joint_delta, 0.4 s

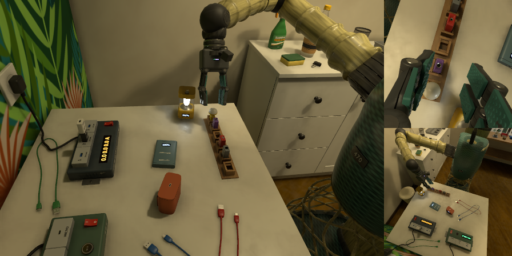R joints 125 67 65 125 123 68 134, 568 -208 113, -4 46 -89, 99 12 2, 46. Torso joints 402. Base. Camera 673 436 517, -6 -78 -63, -100 2 6

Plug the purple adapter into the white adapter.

R504510497511501505501500 B500500500
